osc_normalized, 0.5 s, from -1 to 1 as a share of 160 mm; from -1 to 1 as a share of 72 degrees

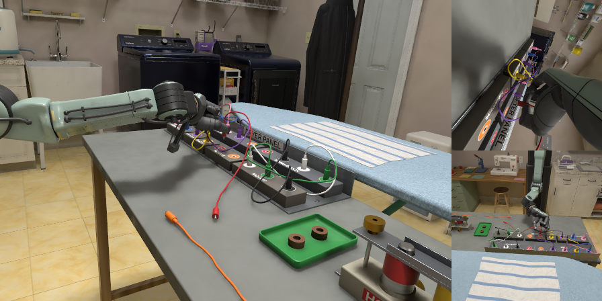R 668 28 90, 92 -5 -39, 7 100 4, 0, tips 21 40 129, 27 64 132, 8 55 76, -13 52 67. Base. Camera 183 -773 329, 50 81 -31, 86 -50 6

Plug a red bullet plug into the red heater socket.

[-0.040, 0.023, -0.137, -0.020, -0.006, 0.000, 1.00, -0.001, -0.008, 0.006, -0.004, 0.005, 0.003, 0.000, 0.000, -0.007, 0.000, 0.007, -0.007, 0.000, 0.000, 0.000]
